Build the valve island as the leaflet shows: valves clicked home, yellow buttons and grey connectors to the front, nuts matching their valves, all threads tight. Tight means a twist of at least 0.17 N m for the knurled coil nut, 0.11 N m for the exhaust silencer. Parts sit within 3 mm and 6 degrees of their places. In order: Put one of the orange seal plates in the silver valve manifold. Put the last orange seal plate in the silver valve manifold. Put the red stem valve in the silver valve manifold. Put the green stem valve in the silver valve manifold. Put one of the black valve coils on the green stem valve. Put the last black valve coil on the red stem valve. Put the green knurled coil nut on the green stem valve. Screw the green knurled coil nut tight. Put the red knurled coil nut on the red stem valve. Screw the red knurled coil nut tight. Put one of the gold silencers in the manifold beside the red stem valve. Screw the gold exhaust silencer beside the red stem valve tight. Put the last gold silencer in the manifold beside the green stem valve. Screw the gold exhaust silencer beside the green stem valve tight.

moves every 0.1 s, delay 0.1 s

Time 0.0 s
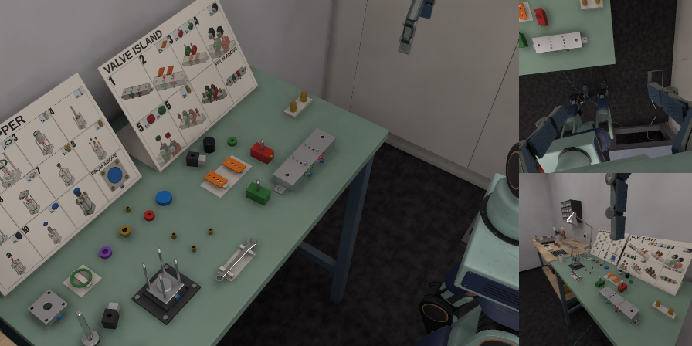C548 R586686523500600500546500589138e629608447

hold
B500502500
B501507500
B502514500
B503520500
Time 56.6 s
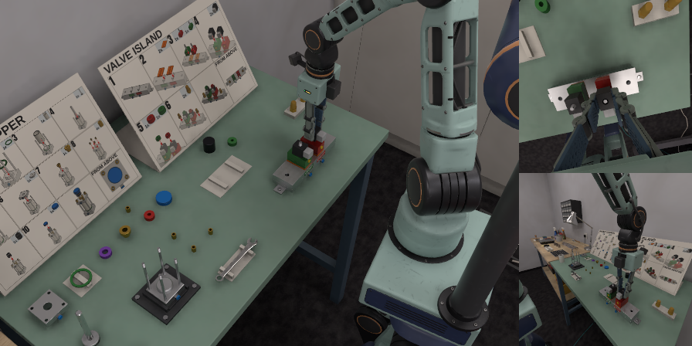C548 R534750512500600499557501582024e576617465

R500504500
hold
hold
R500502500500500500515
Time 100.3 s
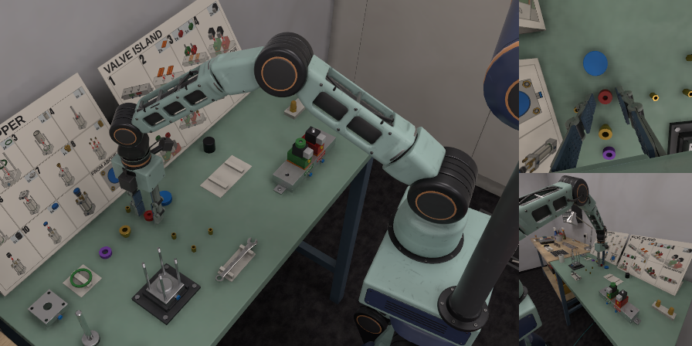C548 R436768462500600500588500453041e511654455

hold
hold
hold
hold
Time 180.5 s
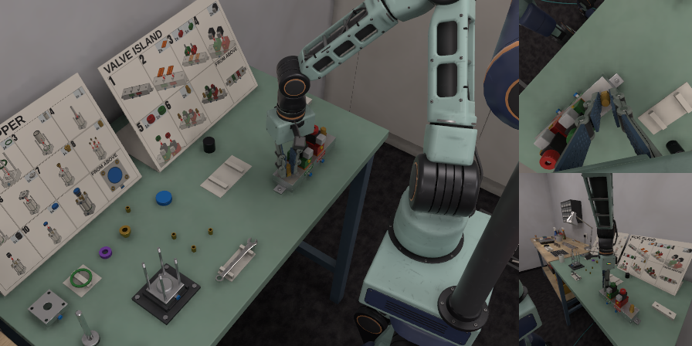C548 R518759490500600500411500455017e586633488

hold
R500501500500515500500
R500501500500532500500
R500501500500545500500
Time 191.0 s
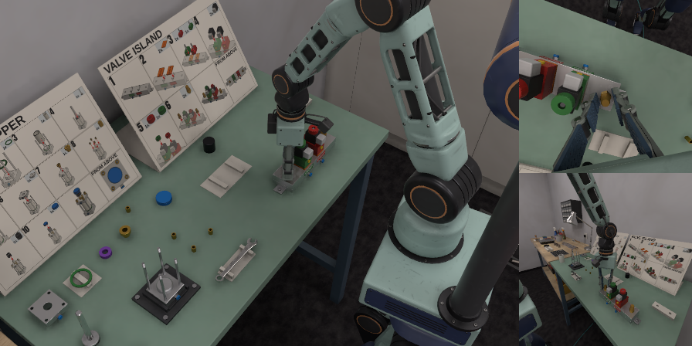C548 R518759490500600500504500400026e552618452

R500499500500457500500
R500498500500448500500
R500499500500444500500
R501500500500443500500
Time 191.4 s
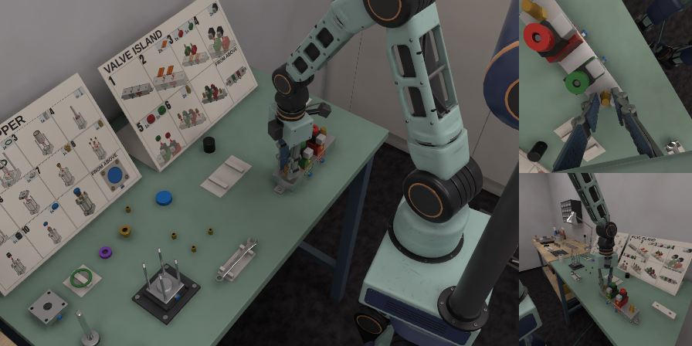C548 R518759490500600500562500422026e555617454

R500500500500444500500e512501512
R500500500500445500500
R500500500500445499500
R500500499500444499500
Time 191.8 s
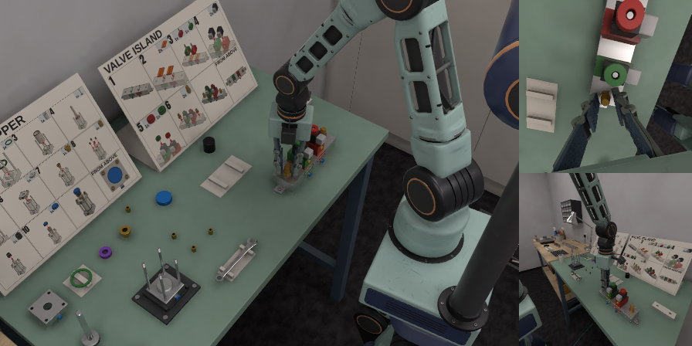C548 R518759490500600500600500506026e560618460

R500500500500444500500
R500500500499444500500
R500500500499444500500e513504515
R500501500500444500500
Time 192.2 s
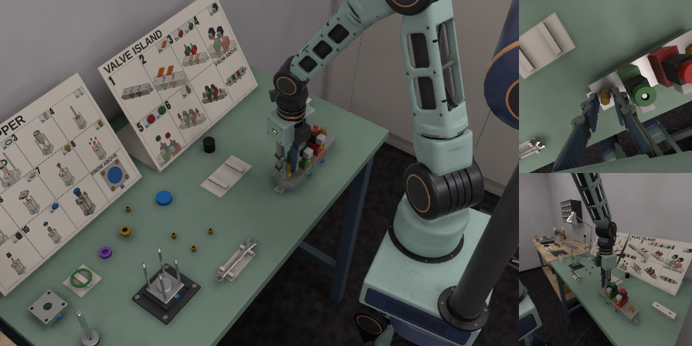C548 R518759489500600500569500573026e564619463

R500500501500445500500
R500500500500445500500
R500500500500445500500e515507515
R500500500500444500500
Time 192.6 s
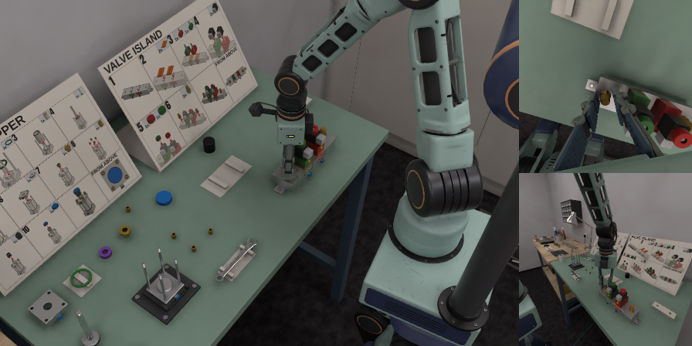C548 R518759490500600500492500600026e569620469

R500500500500444500500
R500500500500444500500
R500501500500444500500
R500501500500444500500e517513519
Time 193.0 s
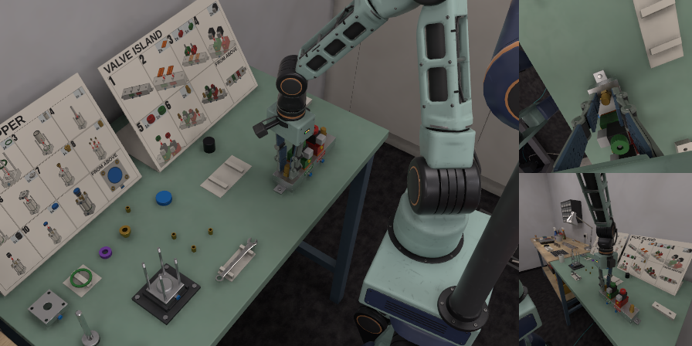C548 R518759490500600500413500550026e577625477

R500501500500444500500
R500501500500445500500
R500502500500453500500
R500502500500462500486
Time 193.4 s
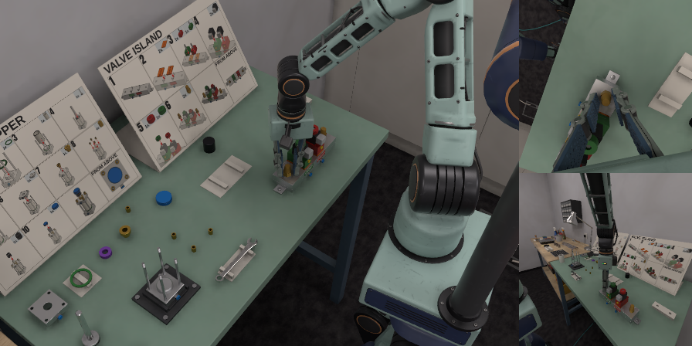C548 R518759490500600500404500473026e583631485

R500501500500479500500
R500500500500493500500
R500500500
R500500500500503500500
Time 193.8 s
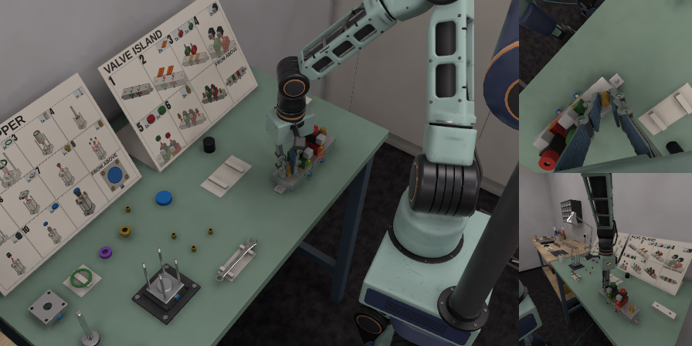C548 R518760490500600500411500454017e585633487

R500500500500516500493
R500500500500531500500e493493492
R500500500500544500500
R500500500500551500500
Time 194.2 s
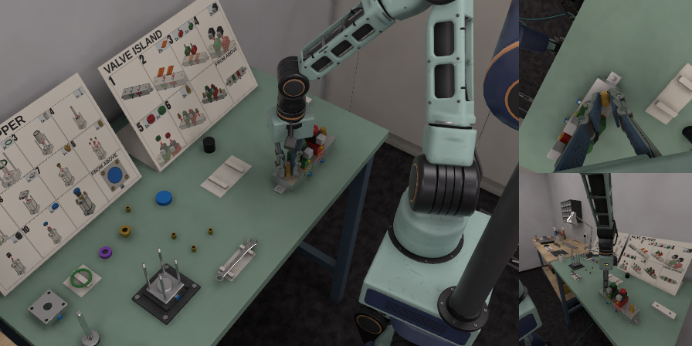C548 R518760490500600500401500486017e583631485

R500500500500555500500
R500500500500556500500
R500500500500556500500e486490485
R500500500500556500500
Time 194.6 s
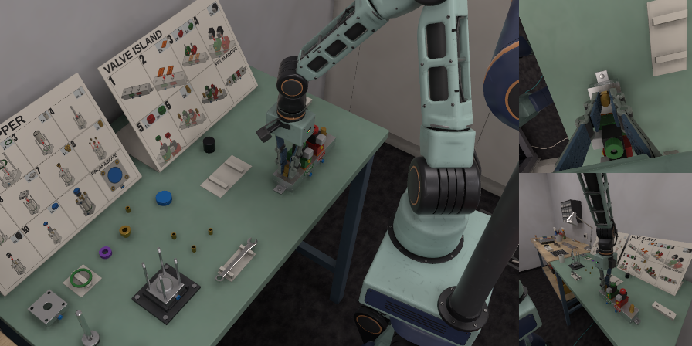C548 R518760490500600500423500563017e576625478

R501500500500556500500
R501500500500556499500
R501500500500556499500
R501500500500556500500
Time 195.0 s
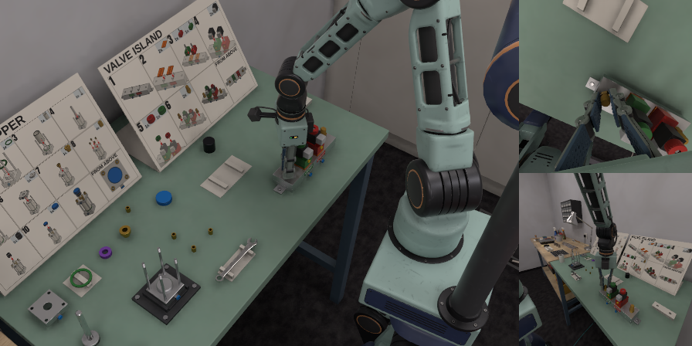C548 R518760490500600500497500600017e570621471

R501500500500556500500e489496489
R501500500500555500500
R501500500500556500500
R501500500500556500500
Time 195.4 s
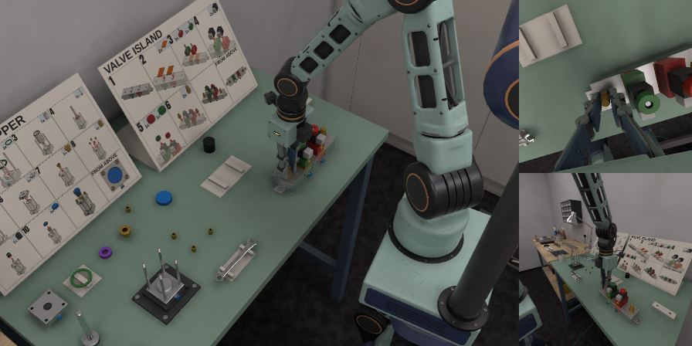C548 R518760490500600500580500560017e563619464

R501500500500556500500
R501500499500556500500
R500500499500556500500e491499491
R500499499500555500500
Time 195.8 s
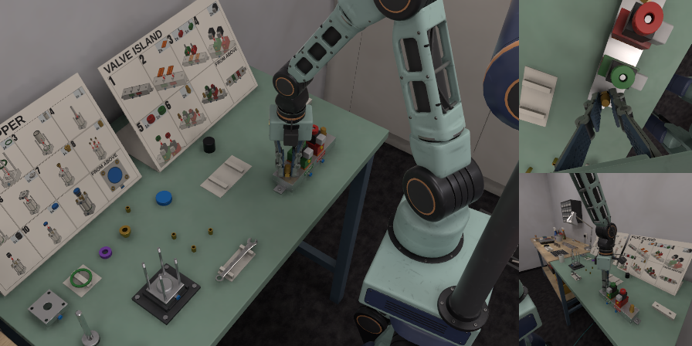C548 R518760490500600500599500489017e559618460

R501499500500555500500
R500499500500556500500
R500499500500556500500
R500499500500555500500
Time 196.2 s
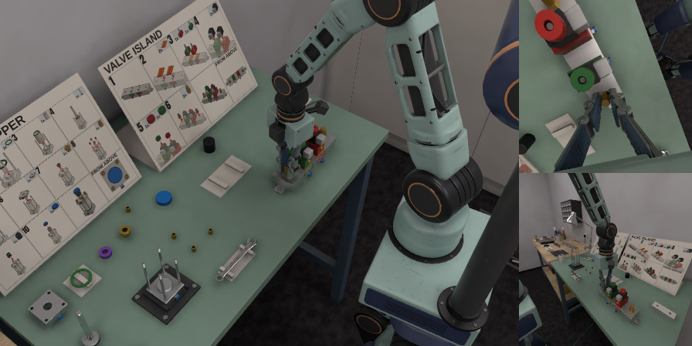C548 R518760490500600500558500418017e555618456

R500499500500548500500
R500499500500537500500
R500499500500521500500
hold
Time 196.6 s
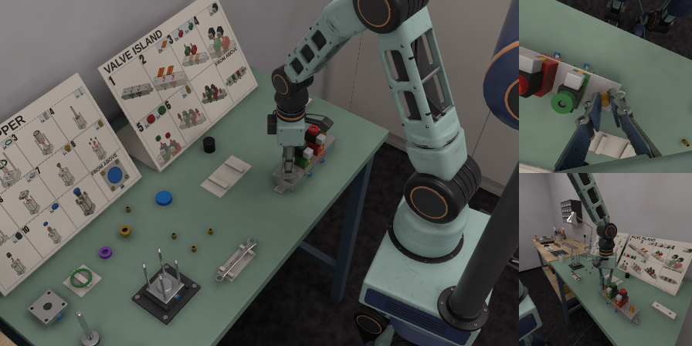C548 R518760490501600500495500400017e551618451

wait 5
R500498500
hold
hold
R500498500500500500514
R500498500500500500509
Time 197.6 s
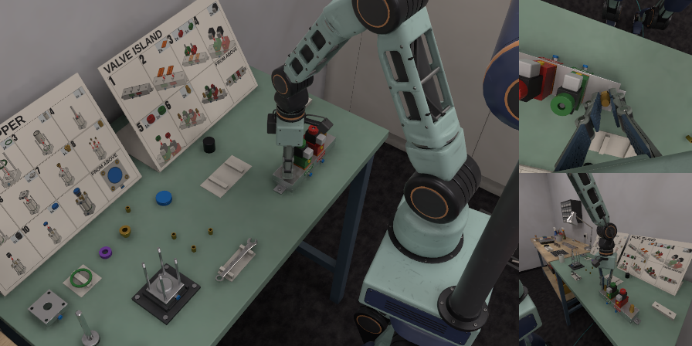C548 R518760490501600500495500400017e551618451

hold
hold
hold
hold
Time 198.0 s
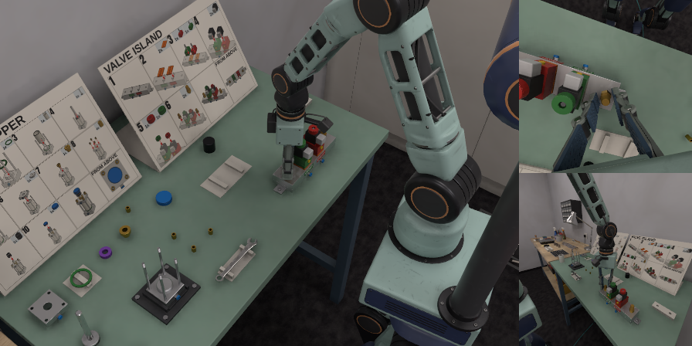C548 R518759490501600500495500400026e551618451

R501500500500492500500
R501500500500478500500e508499506
R500499500500463500500
R500499500500452500500
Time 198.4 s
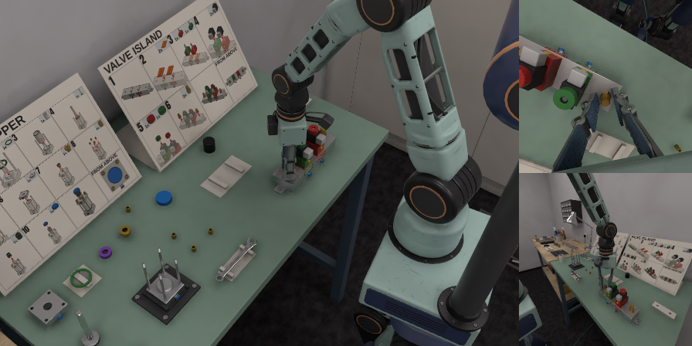C548 R518759490501600500517500402026e552618452

R500499500500446500500
R500499500500444500500
R500500500500444500500
R500500500500444500500
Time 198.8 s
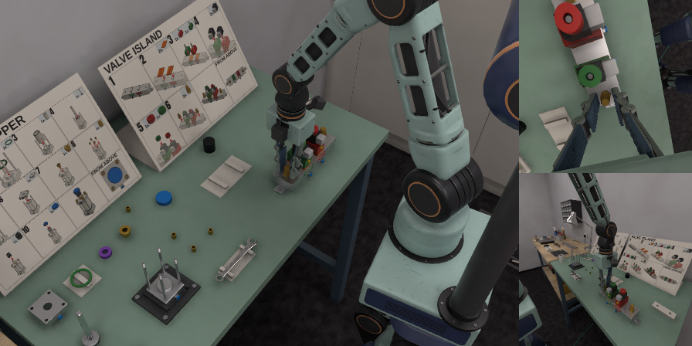C548 R518759490500600500589500455026e557618457

R500500500499445500500e512502513
R500500500499444500500
R500500500500445500500
R500500500500444500500
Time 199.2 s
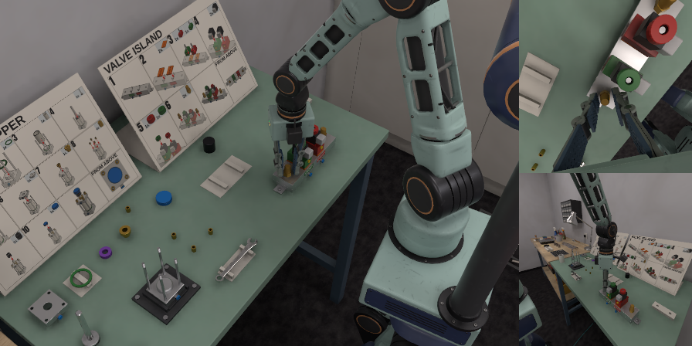C548 R518759490500600500596500527026e561618461

R500500500500444500500
R500500500500444500500e513504514
R500500500500444500500
R500500500500444500500
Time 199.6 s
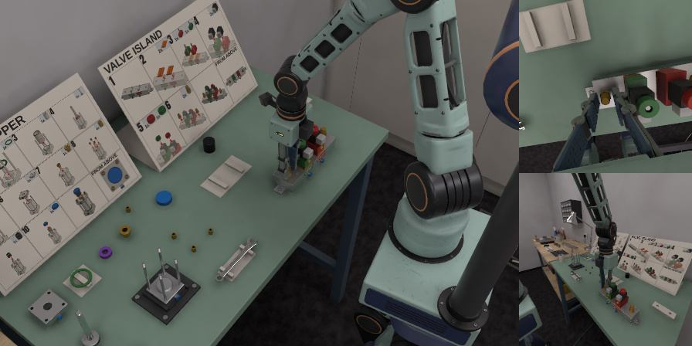C548 R518759490500600500533500594026e567620467

R500501500500444500500
R500501500500444500500
R500500500500444500500e515508516
R500500500500444500500
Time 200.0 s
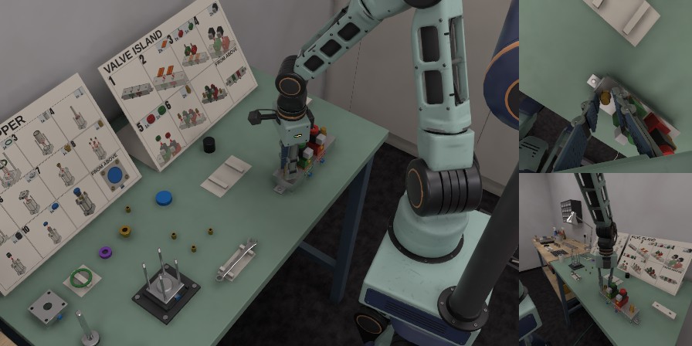C548 R518759490500600500460500592026e571621471

R500500500500445500500
R500500500500444500500
R500501500500444500500e516513518
R500501500500444500500
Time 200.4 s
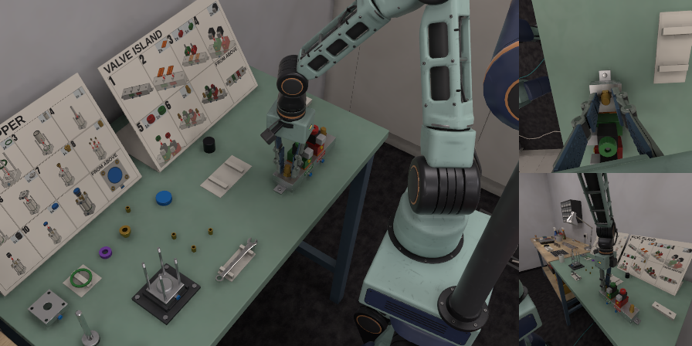C548 R518759490500600500405500530026e578625478

R500501500500449500500
R500502500500457500500
R500502500500471500486
R500500500500487500500
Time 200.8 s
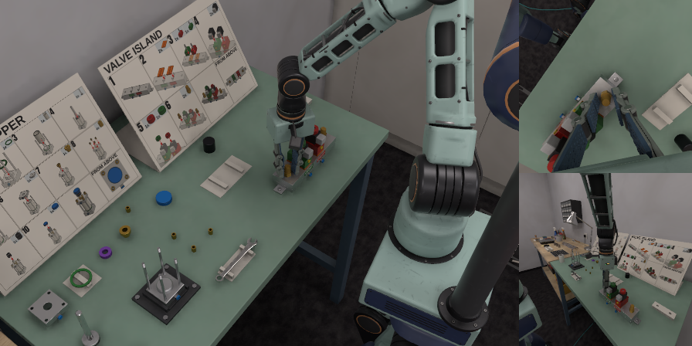C548 R518759490500600500408500461026e584631485

hold
R500500500
hold
R500500500500500500493
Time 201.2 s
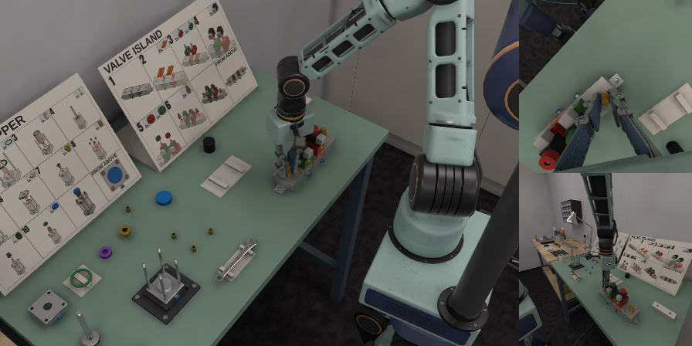C548 R518759490500600500411500455017e584632486

R500500500500508500500
R500500500500523500500e495495495
R500500500500538500500
R500500500500548500500
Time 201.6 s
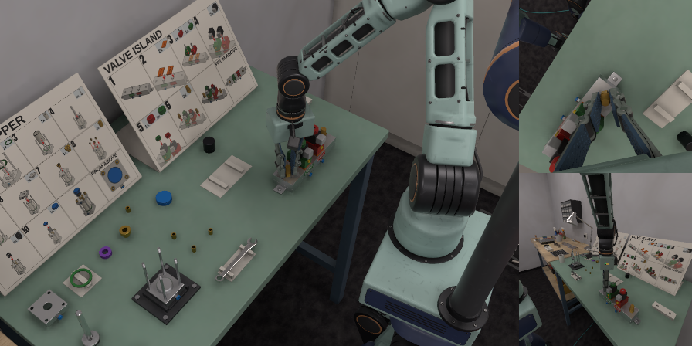C548 R518759490500600500403500477017e583631485

R500500500500554500500
R500500500500555500500
R500500500500556500500e485490485
R500500500500556499500
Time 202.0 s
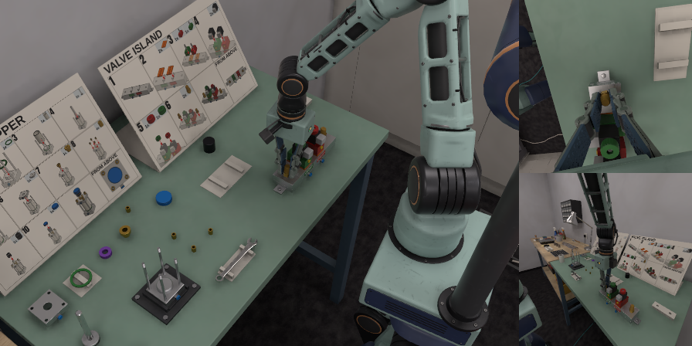C548 R518760490500600499416500555017e577625478

R500500500500556499500
R501500500500556500500
R501500500500556500500
R500500500500556499500
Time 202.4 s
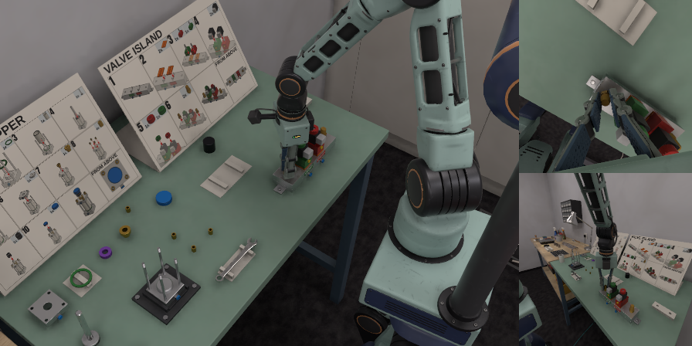C548 R518760490500600499497501600017e569621470

R500500500500556499500e488496488
R500500500500557500500
R501500500500556500500
R501500500500555500500
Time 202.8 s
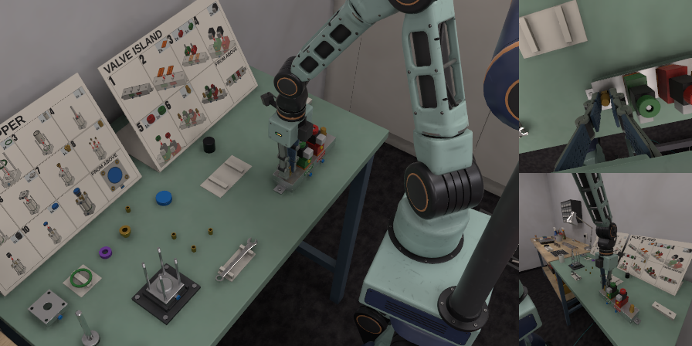C548 R518760490500600500573500568017e564619464

R501500500500556500500
R500500500500556500500
R500500500500556500500e490498491
R501500500500556500500
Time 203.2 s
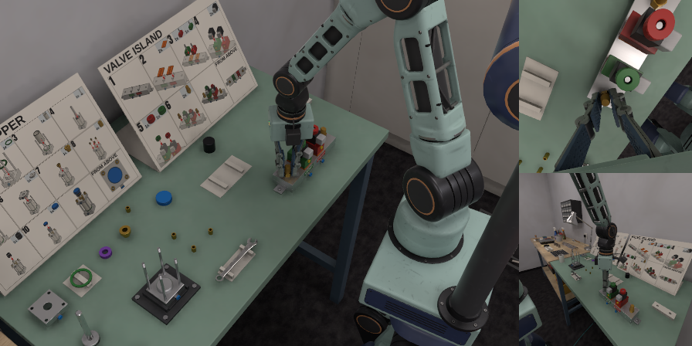C548 R518760490500600500600500500017e560618460

R501500500500556500500
R501500500500556500500
R501500500500556500500
R501500500500556500500e491500491
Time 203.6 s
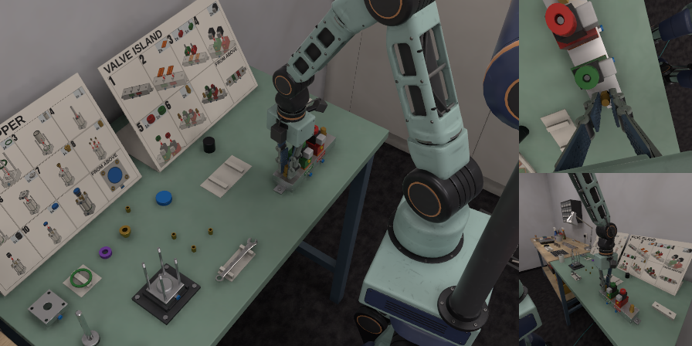C548 R518760490500600500557500418017e554618455

R501500500500551499500
R501500500500543500500
R501500500500529500500
R500500500500514500500
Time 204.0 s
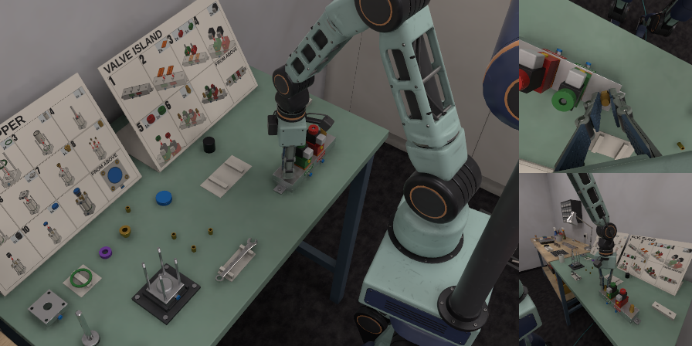C548 R518760490500600500501500400017e552618452

hold
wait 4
R501501500
hold
hold
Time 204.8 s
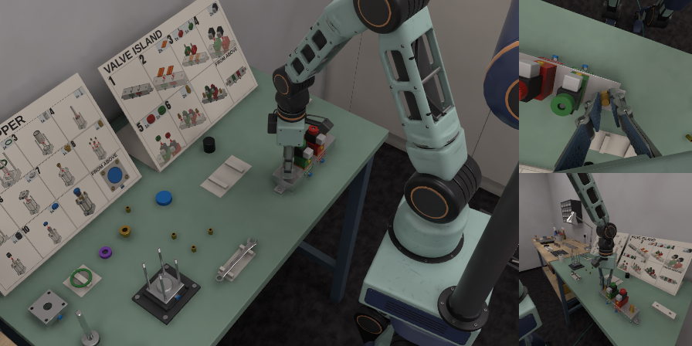C548 R518760490500600500494500400017e551618451

R500501500500500499514
R500501500500500499509
hold
hold
R500499500500492500500
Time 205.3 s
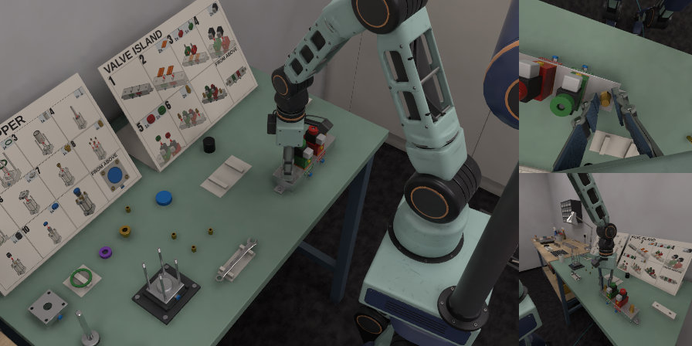C548 R518760490501600500494500400026e550618451

R500499500500478500500
R500498500500465500500
R500498500500454500500
R500499500500448500500e513500511
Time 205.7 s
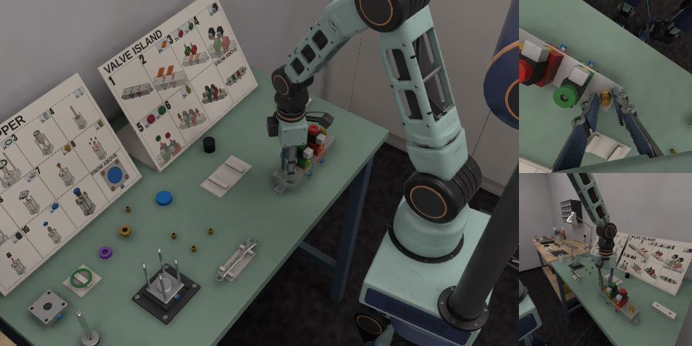C548 R518760490501600500524500403026e552618452

R500500500499447500500
R500500500499447500500
R500500500500447500500
R500500500500447500500
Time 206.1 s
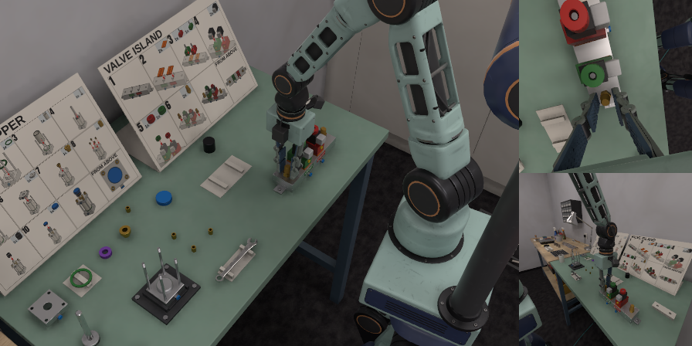C548 R518759490500600500587500450026e557618457

R500500500500446500500
R500500500500447500500
R500500500500447500500
R500500500500446500500e513503514
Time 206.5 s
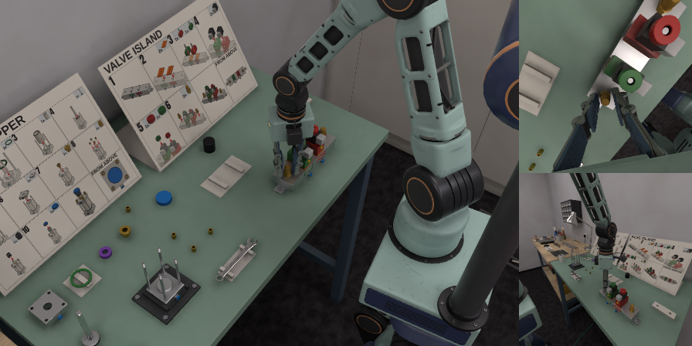C548 R518759490500600500596500529026e561618461

R500500500500446500500
R501500500500447500500
R500500500500447499500
R500500500500446499500
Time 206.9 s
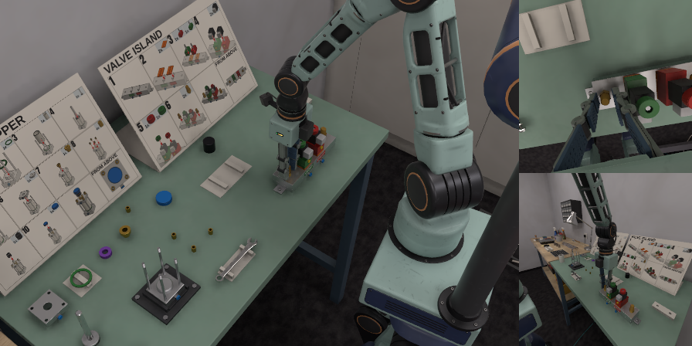C548 R518759490500600500545500589026e566619466

R500501500499446500500
R500501500500447500500e515508516
R500501500500447500500
R500501500500451500500
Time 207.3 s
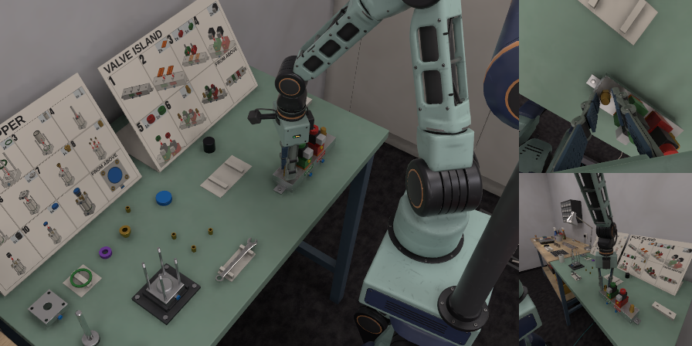C548 R518759490500600500465500594026e572622472

R499502500500459500500
R500502500500472500486
R500501500500488500500
R500500500
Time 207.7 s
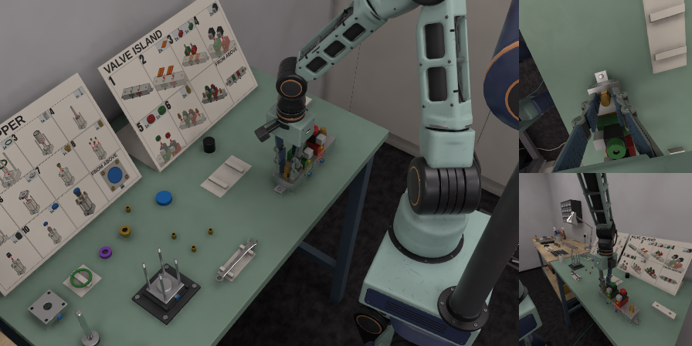C548 R518760490500600500417500555019e576625477

hold
hold
R500500499500500500493
R500500499500508500500
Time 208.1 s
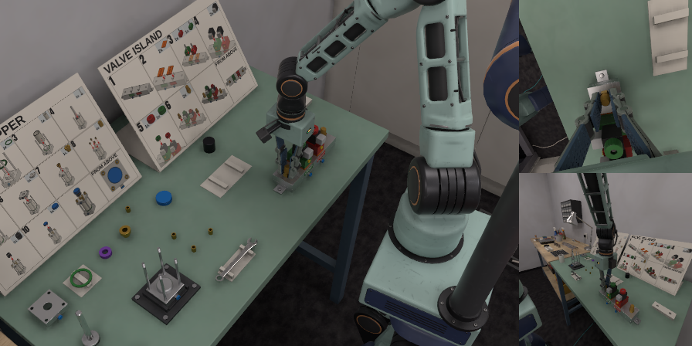C548 R518760490500600500416500555017e576625477

R500500499500522500500
R500500499500535500500
R500500499500546500500
R500500500500552500500
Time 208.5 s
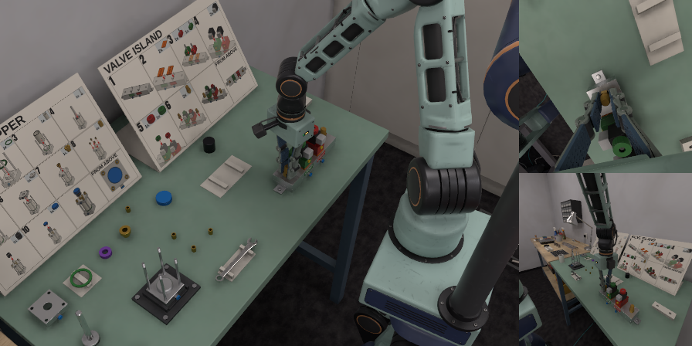C548 R518760490500600500444500583017e572623473

R500500500500553500500
R500499500500554500500e490495489
R500499500500553500500
R500499500500554500500
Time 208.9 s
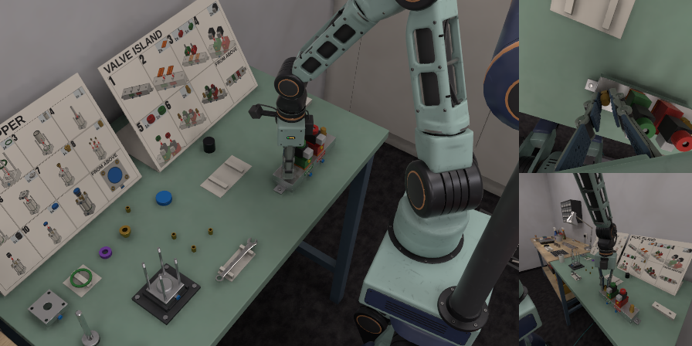C548 R518760490501600500511500599017e568621469

R500499500500553500500
R500499500500554500500
R500499500501554500500
R500499500501553500500
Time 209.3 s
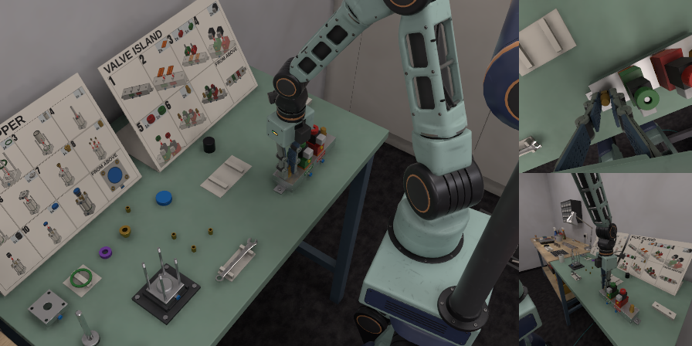C548 R518760489500600499586500551017e561619462

R500499501500553500500
R500499501500554500500e493498492
R501499501501554500500
R501499501501553500500
